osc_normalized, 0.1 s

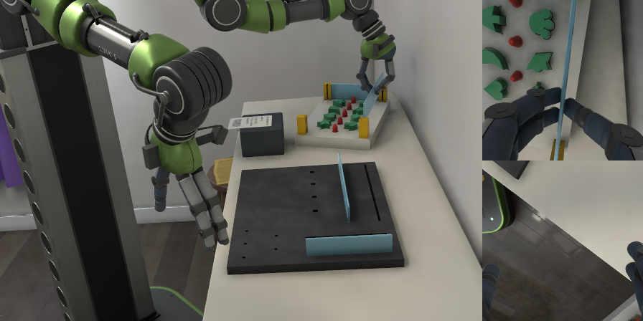R 665 -123 214, 0 0 -100, 100 0 0, 126, tips 0 -75 146, 12 74 147, -12 74 147. L 336 697 113, -8 -5 -100, 87 49 -9, 0, tips 0 8 145, 12 -7 146, -12 -7 146. Base. Camera 1334 -499 656, -73 53 -42, 63 77 -11

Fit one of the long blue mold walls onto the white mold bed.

[0.000, 0.000, 0.000, 0.000, 0.000, 0.000, -1.00, 0.000, 0.000, 0.000, 0.000, 0.000, 0.000, 0.000, 0.000, 0.000, 0.000, 0.000, -0.050, 0.000, 0.000, 0.000, 1.00, 0.000, 0.000, 0.000, 0.000, 0.000, 0.000, 0.000, 0.000, 0.000, 0.000, 0.000, 0.000]
